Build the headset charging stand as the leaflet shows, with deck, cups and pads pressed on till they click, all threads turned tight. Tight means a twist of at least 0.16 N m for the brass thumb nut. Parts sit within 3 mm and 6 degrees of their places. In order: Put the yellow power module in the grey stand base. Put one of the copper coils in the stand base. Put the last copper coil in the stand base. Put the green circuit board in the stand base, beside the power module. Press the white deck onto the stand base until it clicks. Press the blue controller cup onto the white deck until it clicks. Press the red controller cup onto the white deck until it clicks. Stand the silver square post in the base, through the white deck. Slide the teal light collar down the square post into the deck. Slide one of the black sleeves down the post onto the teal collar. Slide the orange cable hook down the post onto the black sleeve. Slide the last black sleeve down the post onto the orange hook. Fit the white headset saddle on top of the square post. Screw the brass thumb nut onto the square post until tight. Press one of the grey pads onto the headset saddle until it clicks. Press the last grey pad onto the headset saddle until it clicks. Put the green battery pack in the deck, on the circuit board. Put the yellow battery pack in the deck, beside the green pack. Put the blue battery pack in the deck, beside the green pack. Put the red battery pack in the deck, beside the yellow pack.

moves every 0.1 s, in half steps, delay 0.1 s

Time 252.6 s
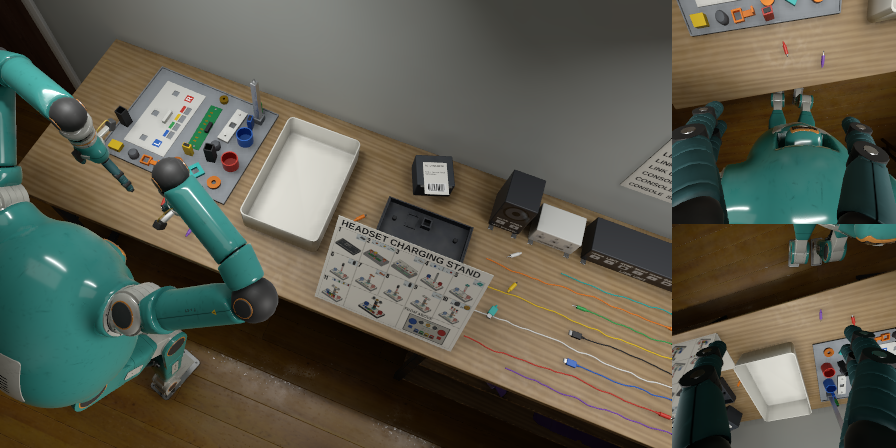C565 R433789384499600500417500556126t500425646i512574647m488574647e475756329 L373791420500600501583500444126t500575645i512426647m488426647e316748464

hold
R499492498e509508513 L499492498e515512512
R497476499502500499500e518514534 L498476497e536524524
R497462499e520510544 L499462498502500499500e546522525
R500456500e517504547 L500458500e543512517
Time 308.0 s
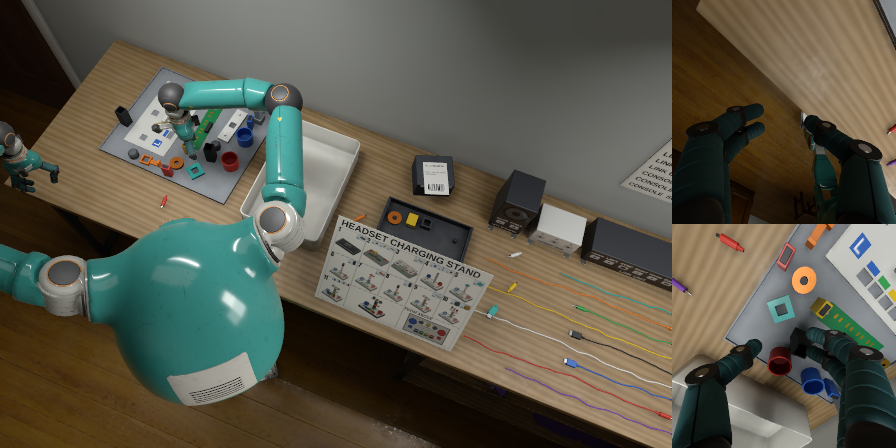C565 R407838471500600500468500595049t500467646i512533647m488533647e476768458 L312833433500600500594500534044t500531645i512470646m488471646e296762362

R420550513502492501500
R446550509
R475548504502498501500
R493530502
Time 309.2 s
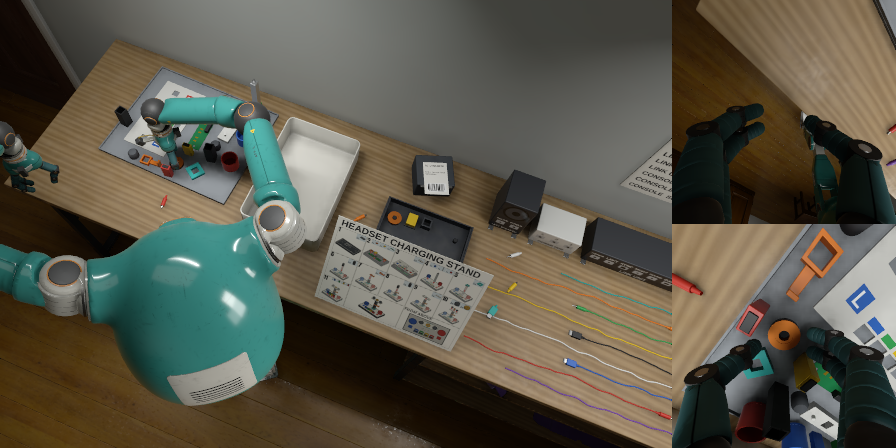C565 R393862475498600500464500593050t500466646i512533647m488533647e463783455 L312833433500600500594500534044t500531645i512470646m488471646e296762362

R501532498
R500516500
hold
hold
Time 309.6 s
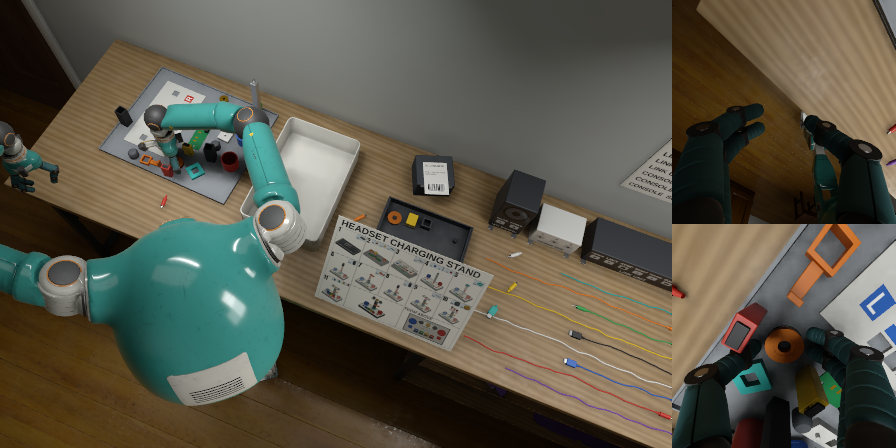C565 R393866475498600500464499593050t500466646i512533647m488533646e462785455 L312833433500600500594500534044t500531645i512470646m488471646e296762362

hold
Rt500509500i500491500m500492500
Rt500512500i500488500m500488500
Rt500511500i500488500m500488500
Rt500501499i500499499m500500499
Rt500504497i500499498m500499498
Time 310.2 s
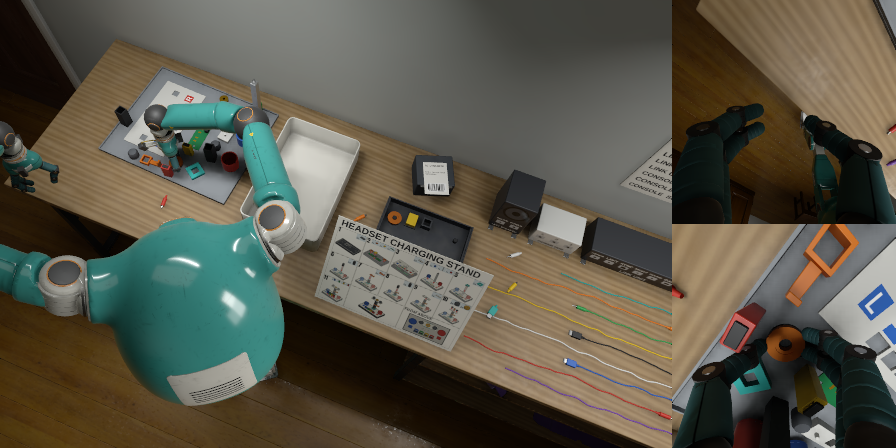C565 R393866475498600500464499593036t500473646i512526648m488526647e462785455 L312833433500600500594500534044t500531645i512470646m488471646e296762362

Rt500508497i500496498m500496498
R501492498t500506498i500496499m500496499
R501474498t500506499i500494499m500494499
R499446502
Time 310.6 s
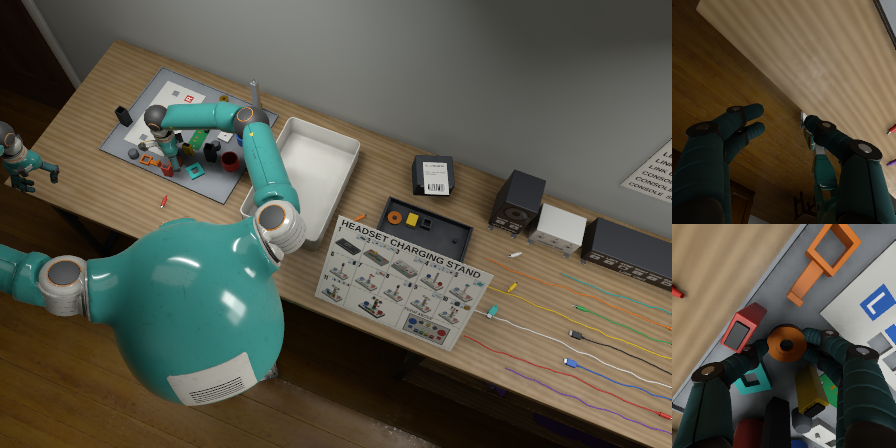C565 R393865475498600500464500593035t500475645i512527646m488526646e463784455 L312833433500600500594500534044t500531645i512470646m488471646e296762362

R499424502i500494499
R506406502498508499500
R515398501498520499500
R530414504501540498500e534442507
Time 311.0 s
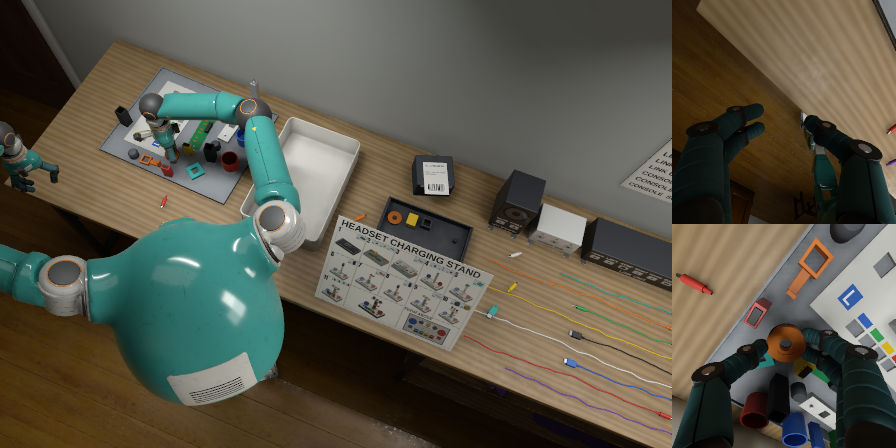C565 R394848475498600499468500595034t500474645i512526646m488525646e466773457 L312833433500600500594500534044t500531645i512470646m488471646e296762362

R546452503501562498500e544458506
R556484504498576499500e552476507
R555490506498578499500t500507498
R558492505499580497500t500509498i500494499m500495499
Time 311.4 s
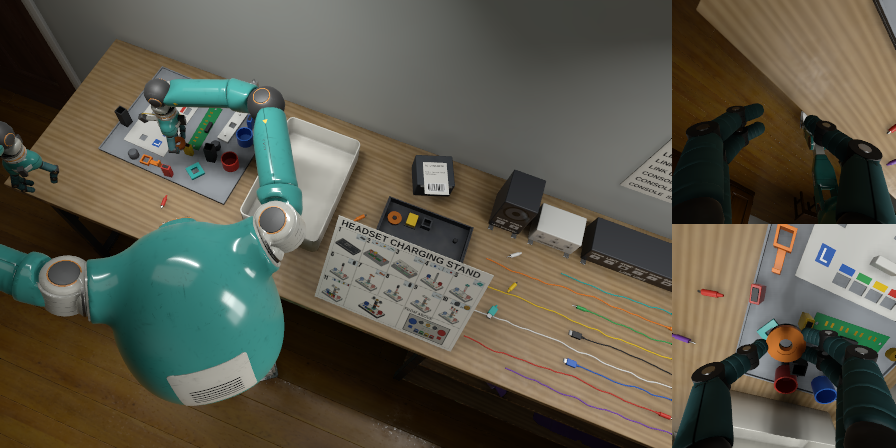C565 R404838475498600500514501599034t500474645i512526646m488525646e477767458 L312833433500600500594500534044t500531645i512470646m488471646e296762362

R558490505501580498500i500493499m500494499
R558490505500578500500t500510498i500492499m500493499
R558490505500578500500t500510497i500491498
R558492505498580499500m500492498
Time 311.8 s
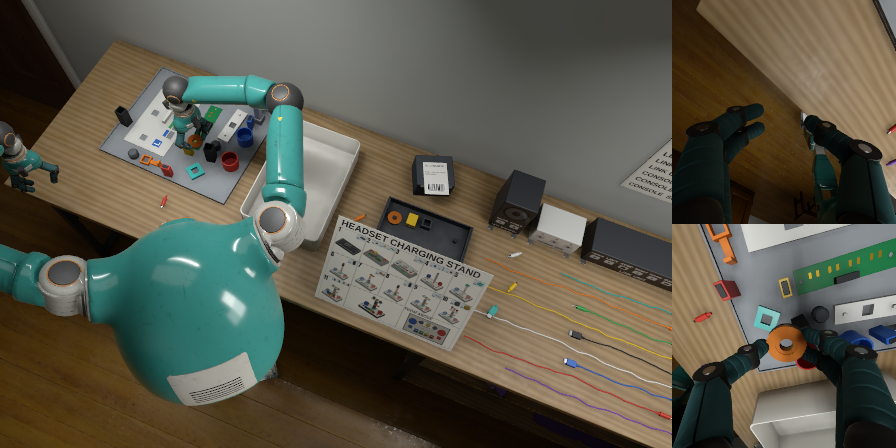C565 R416836476498600500567501574033t500475645i512526647m488525646e489763458 L312833433500600500594500534044t500531645i512470646m488471646e296762362

R556492504499580497500
R558492505501580498500e547480491
R556490504501578498500e546478488
R558488505501580498500
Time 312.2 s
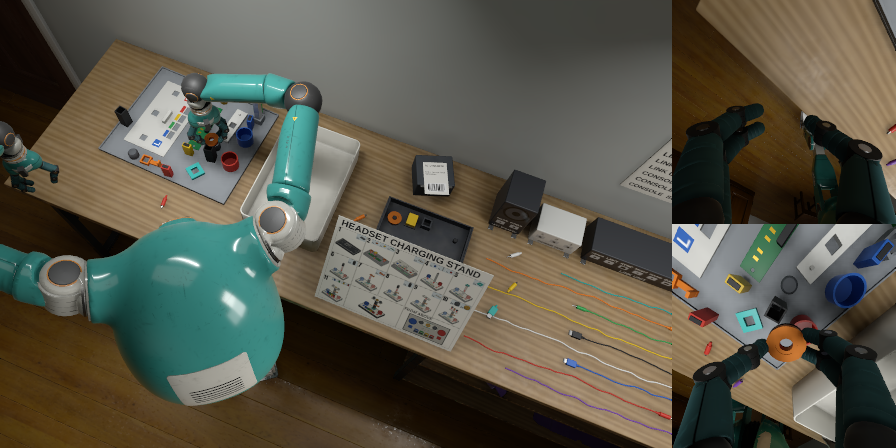C565 R429834477499600500597501524033t500475645i512526646m488525646e500760456 L312833433500600500594500534044t500531645i512470646m488471646e296762362

R556490504501580498500
R558492505500580500500
R558490505500578500500
R558490505501578498500
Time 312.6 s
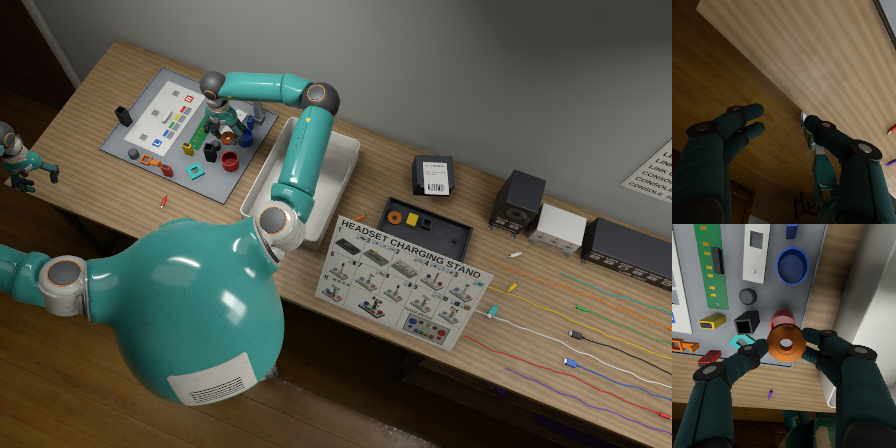C565 R441832478499600500594501465033t500475645i512526646m488525646e511757452 L312833433500600500594500534044t500531645i512470646m488471646e296762362

R556490504501578498500e541482480
R556490504501580498500
R556490504501580498500
R558490505501580498500
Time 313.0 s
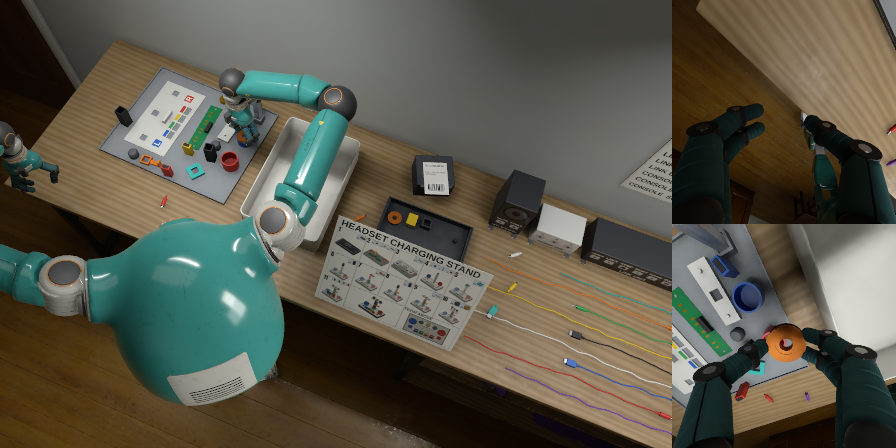C565 R453830479500600500558500419033t500475645i512526646m488525646e520754448 L312833433500600500594500534044t500531645i512470646m488471646e296762362

R558490505500580500500
R556490504500578500500
R556492504501580498500e537488472
R547506503501568498500
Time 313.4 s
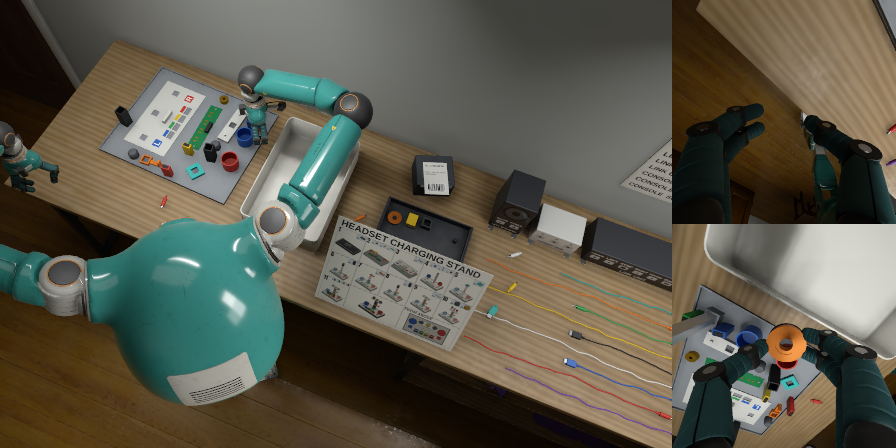C565 R466828480500600500503500400033t500475645i512526646m488525646e529753442 L312833433500600500594500534044t500531645i512470646m488471646e296762362

R533530503501546498500
R519538500501524498500t500508498i500492499m500494499
R506520500500508500500t500507498i500494499m500495499
R500504500500502500500
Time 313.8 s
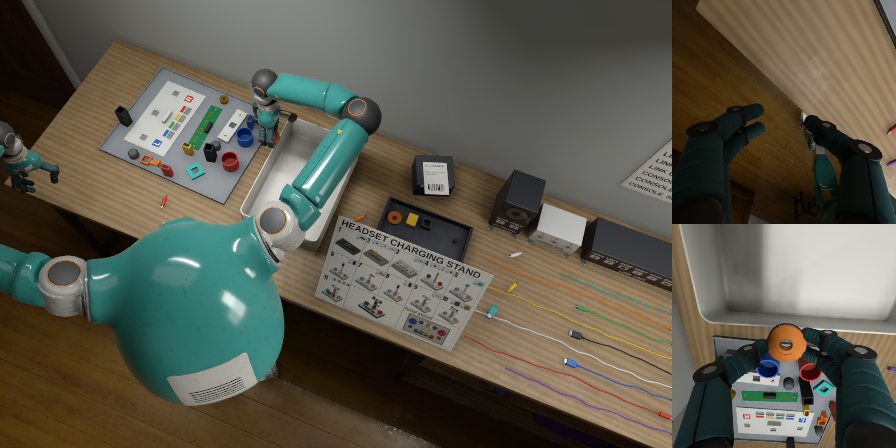C565 R472833480501600500473500404033t500475645i512526647m488525646e531754441 L312833434500600500594500534044t500531645i512470646m488471646e296762362

hold
Rt500507498
B500499497
B499497489
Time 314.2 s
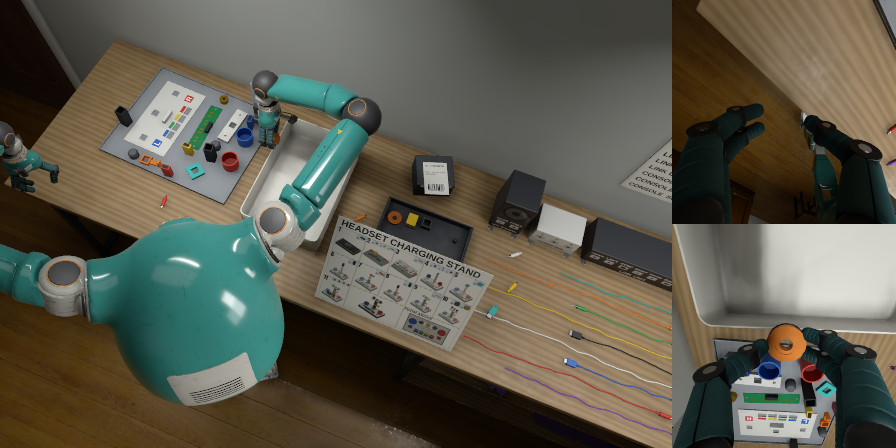C565 R472833480501600500472500404034t500475645i512526647m488525646e531754441 L312833434500600500594500534044t500531645i512470646m488471646e296762363

B498495476
B497493464
B496490452
R502500501 B495488443
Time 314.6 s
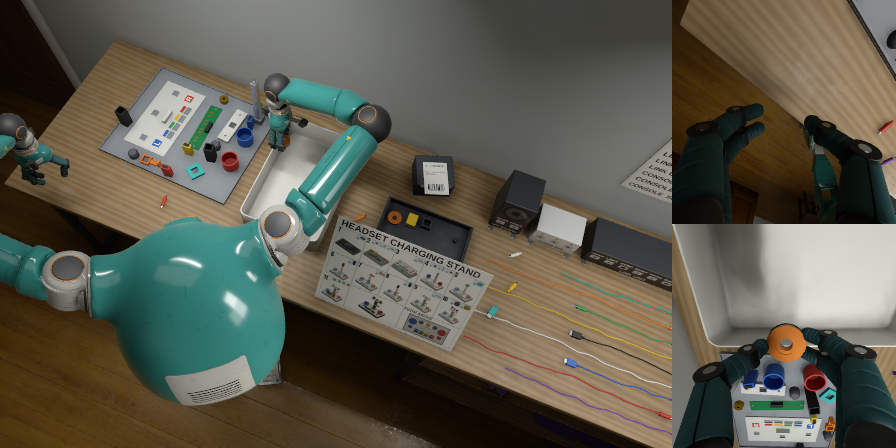C565 R485833476501600500465500406034t500475645i512526647m488525646e543754430 L322833443500600500597500526044t500531645i512470646m488471646e302762376

B494486435
B494485429
B494484425
B493484423
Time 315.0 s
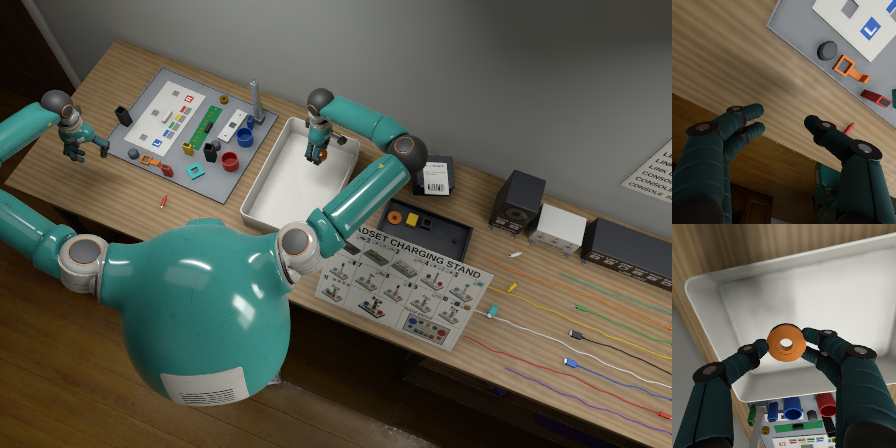C565 R517833462501600500447500415034t500475645i512526647m488525646e565754405 L350833463500600500600500506044t500531645i512470646m488471646e318762402

B493484423
B494485426
B494486431
R498500502500500500500 B495487438
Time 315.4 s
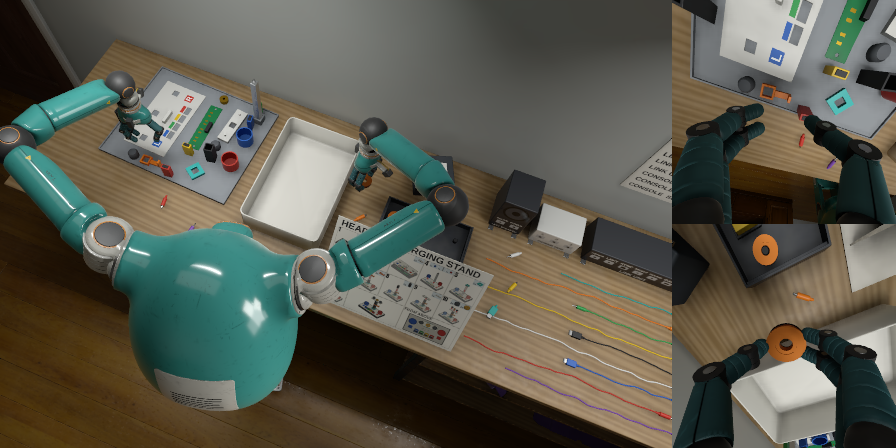C565 R549833440500600500429500430034t500475645i512526647m488525646e582754373 L386833477500600500599500483044t500531645i512470646m488471646e340762425

R498498500 B495488445
B496491456
B497493468
B499496479
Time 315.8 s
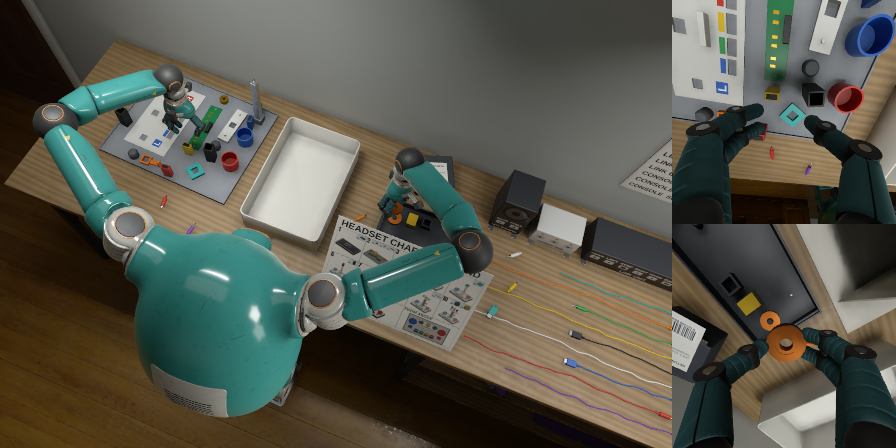C565 R566833420500600500419500441034t500475645i512526647m488525646e589754351 L412833482500600500595500469044t500531645i512470646m488471646e356762437

hold
hold
hold
hold
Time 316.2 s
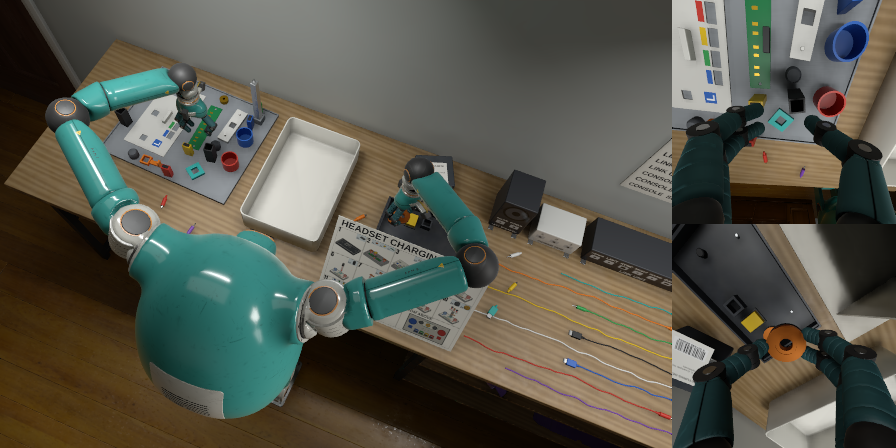C565 R569833417500600500418500443034t500475645i512526647m488525646e589754350 L415833483500600500594500466044t500531645i512470646m488471646e358762438

hold
hold
hold
hold
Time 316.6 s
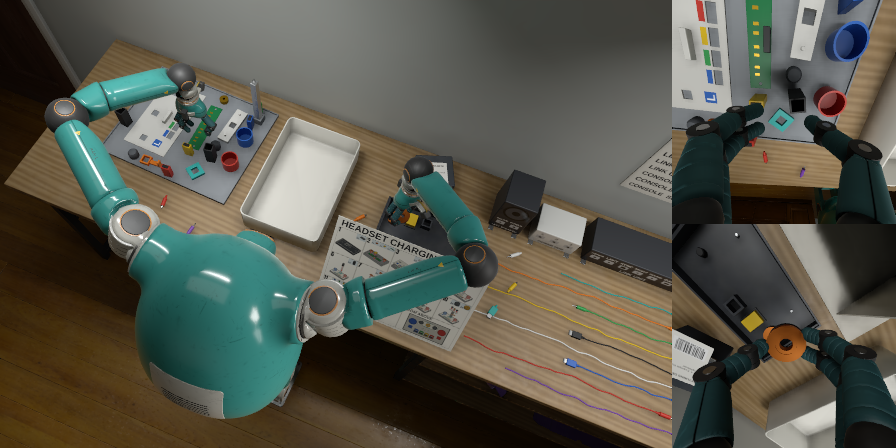C565 R569833417500600500418500443034t500475645i512526647m488525646e589754350 L415833483500600500594500466044t500531645i512470646m488471646e358762438

L499514520t500492500i500508500m500508500
L499532541t500489500i500512500m500511500
L497552565t500492500i500507500m500507500
L495564581500502500500t500497499
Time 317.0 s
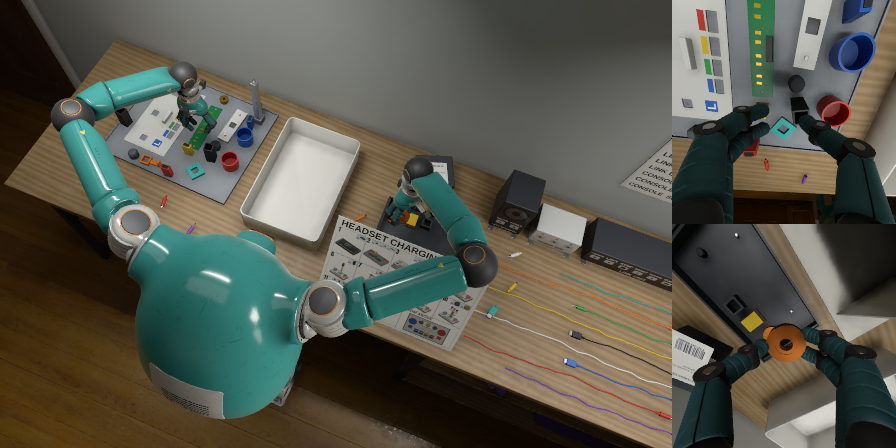C565 R569833417500600500418500443034t500475645i512526647m488525646e589754350 L415839492500600500594500466027t500522645i512479646m488479646e362766442

L495570588t500498500i500503500m500503500
L497572581501502502500t500497500i500502500m500502500
L497568553t500493498i500506498m500505498
L499558524t500499500i500501500m500501500
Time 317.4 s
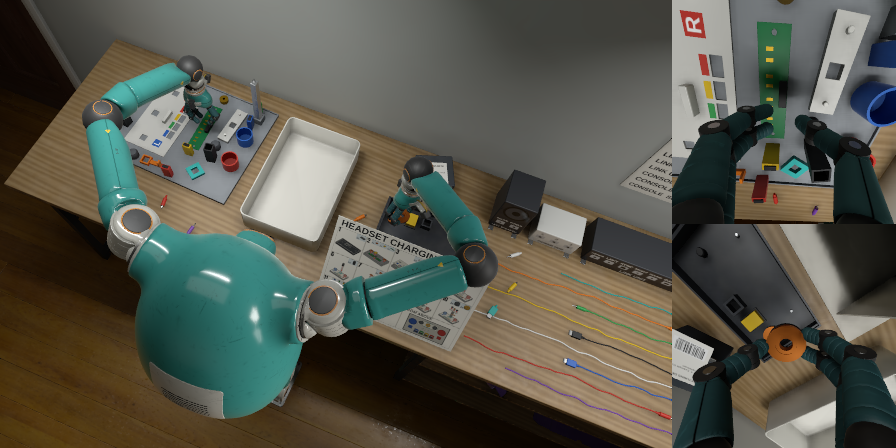C565 R569833417500600499418500443034t500475645i512526647m488525646e589754350 L414854508500600499594500465020t500519645i512481646m488482646e375777448

L499534509t500496499i500504499m500504499
Lt500502501i500499501m500499501
Lt500498500i500502500m500501500
Lt500502501i500499501m500498501
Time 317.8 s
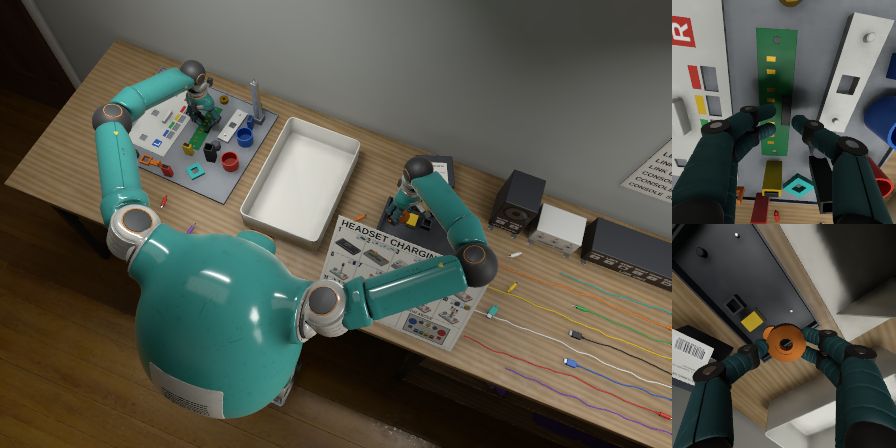C565 R569833417500600500418500443034t500475645i512526647m488525646e589754349 L414859509500600500594500465017t500517644i512483646m488483646e376779449

L500502500
L503512501502500499500
L506524500504500499500
L506528500
L502524499
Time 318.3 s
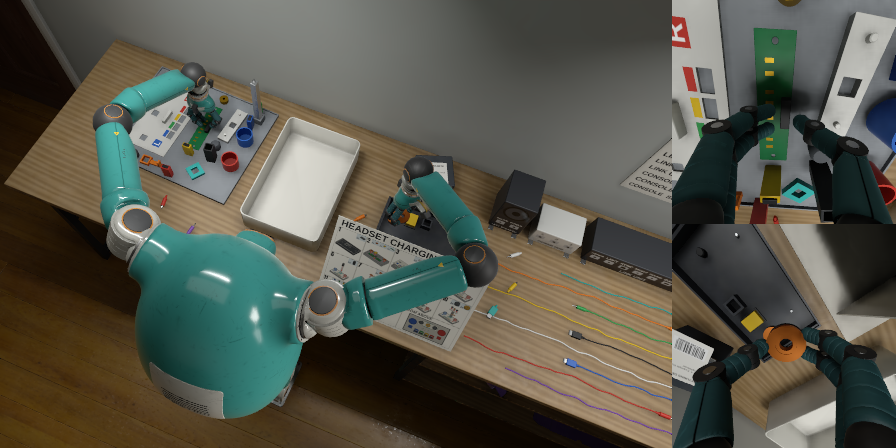C565 R569833417500600500418500443034t500475645i512526647m488525646e589754350 L415862509500600501594500465019t500519645i512483647m488482647e377781449

L500514500
hold
hold
hold
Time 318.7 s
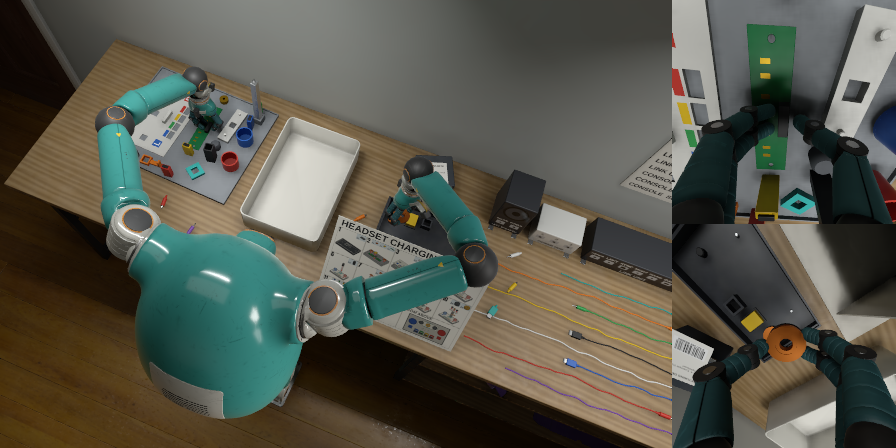C565 R569833417500600500418500443034t500475645i512526647m488525646e589754350 L415864509500600501594500465019t500519645i512483647m488482647e377782449

Lt500496500i500505500m500505500
hold
Lt500496500i500505500m500505500
Lt500496500i500505500m500505500
Lt500496500i500506500m500505500
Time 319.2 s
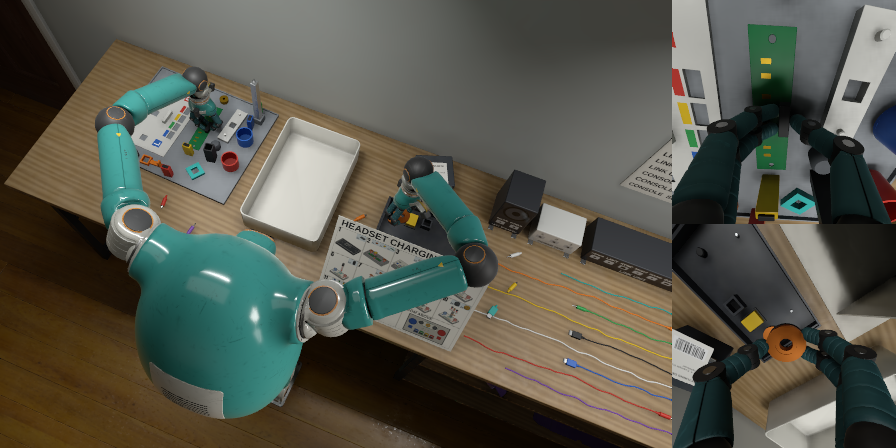C565 R569833417500600500418500443034t500475645i512526647m488525646e589754350 L415864509500600502594500465010t500514645i512488647m488487647e377782449

Lt500501500i500501499m500501499
Lt500495498i500505498m500504498
Lt500488495i500509496m500509496
Lt500483492i500512494m500511495
Lt500485493i500512495m500511495
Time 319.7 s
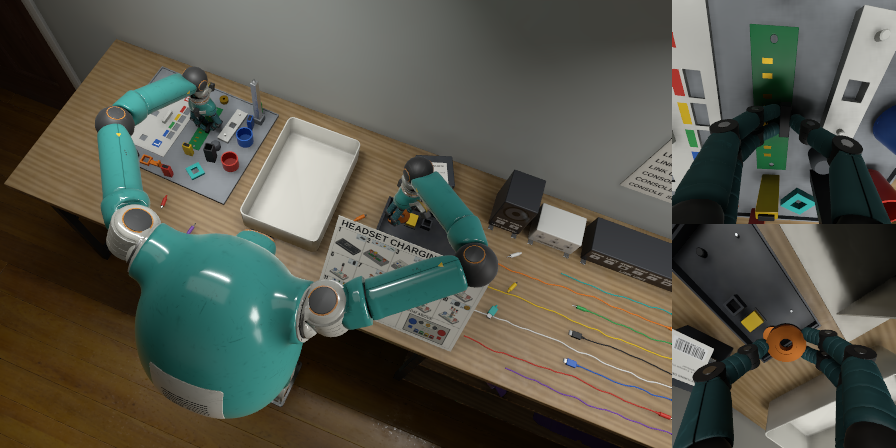C565 R569833417500600500418500443034t500475645i512526647m488525646e589754350 L415864509500600502594500465007t500513645i512489647m488489646e377782449

L500490500t500485493i500512495m500512495
L500474500
L500448500
L500424500
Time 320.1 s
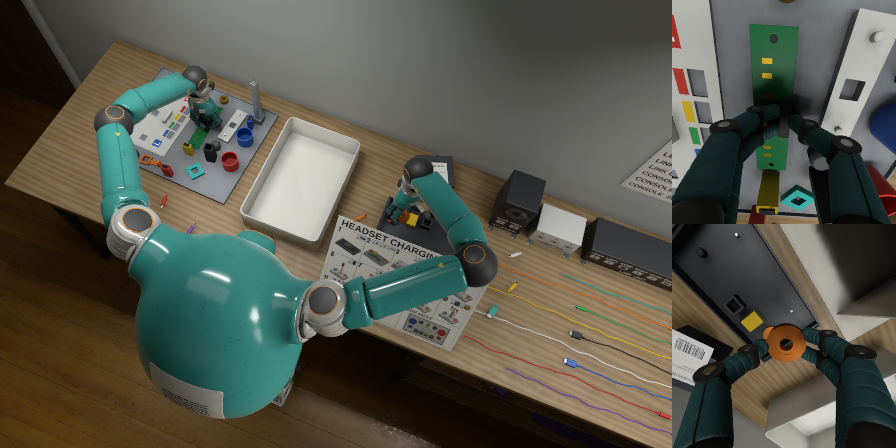C565 R569833417500600500418500443034t500475645i512526647m488525646e589754350 L415860509500600502594500465007t500513645i512489646m488489646e376779449

L506406498500494500500
L515396488499482498500e489442494
L529412474499462498500
L544446459498440501500
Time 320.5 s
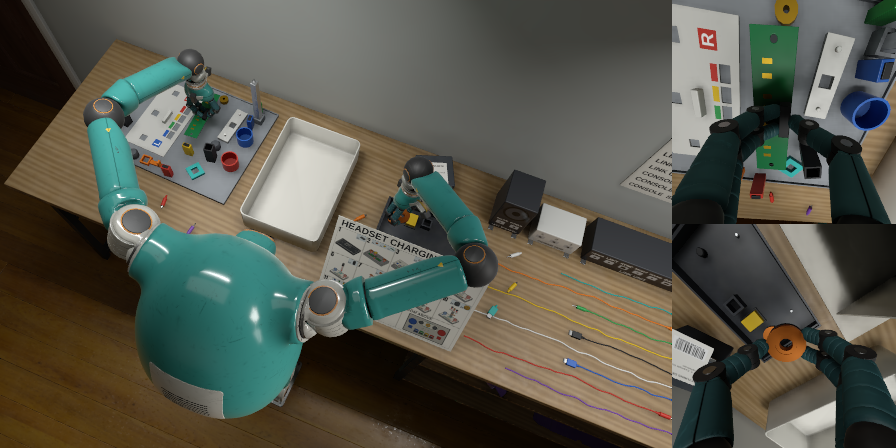C565 R569833417500600500418500443034t500475645i512526647m488525646e589754349 L417840507501600502597499474007t500513645i512489646m488489646e373768447

L555480449498426501500
L559486447499422498500
L557486448499420498500
L557484448497420499500
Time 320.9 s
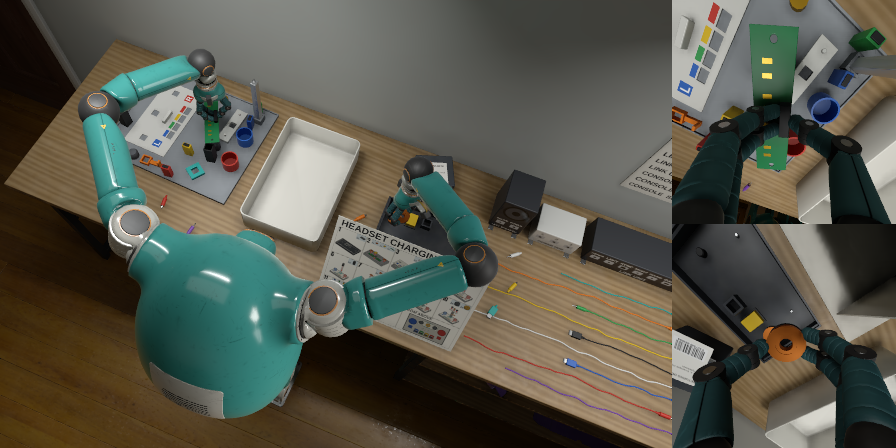C565 R569833417500600499418500443034t500475645i512526647m488525646e589754350 L429835496500600502596499527007t500513645i512489646m488489646e374765447

L560486445497420499500
L560486445497420499500e524480506
L558486446497420499500
L558484446499422498500
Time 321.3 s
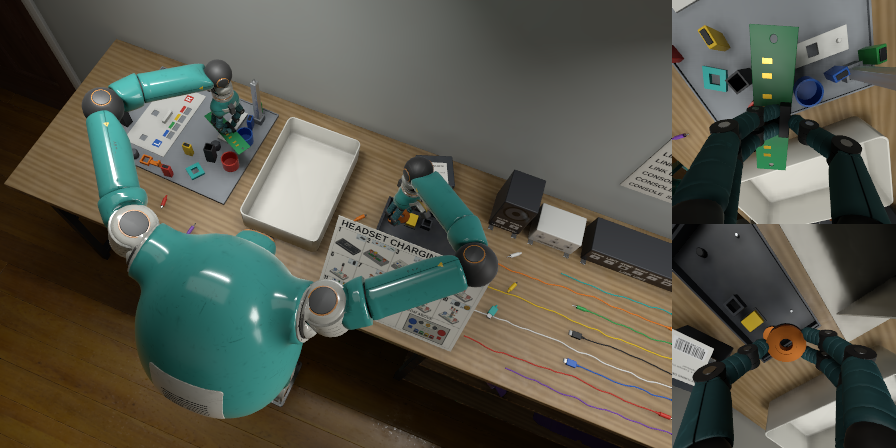C565 R569833417500600499418500443034t500475645i512526647m488525646e589754350 L442832484500600501564499577007t500513645i512489646m488489646e378761448

L559484447500422500500
L557486448498420501500
L558486446497420499500
L558486446497420499500
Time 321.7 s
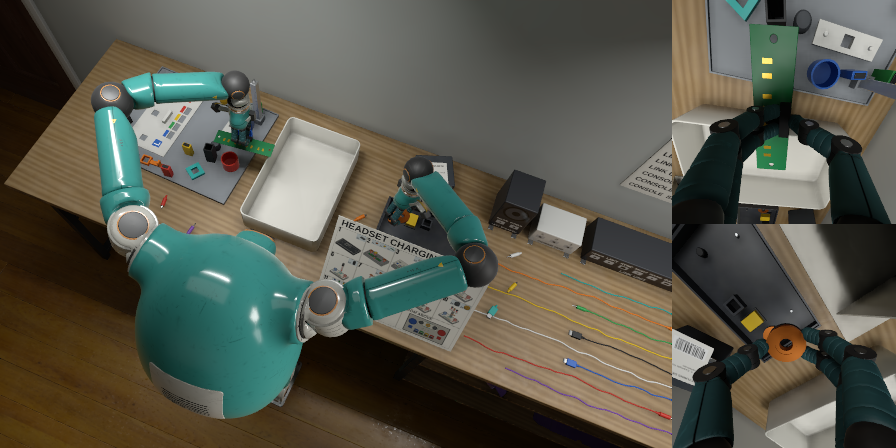C565 R569833417500600500418500443034t500475645i512526647m488525646e589754350 L454829473500600500511500599007t500513645i512489646m488489646e386759450

L551502455497432499500e541488506
L535528467498454501500
L517534483500476500500
L504518494
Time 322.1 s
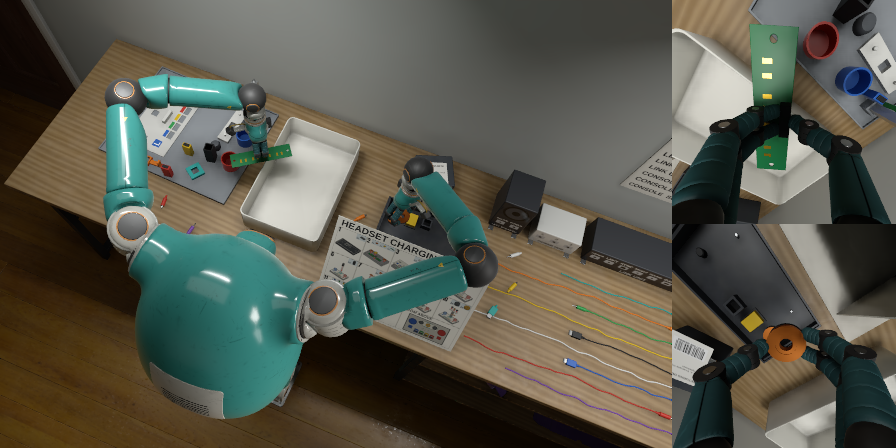C565 R569833417500600499418500443034t500475645i512526647m488525646e589754350 L464831464500600500469500595007t500513645i512489646m488489646e393758451

hold
hold
hold
B500499501
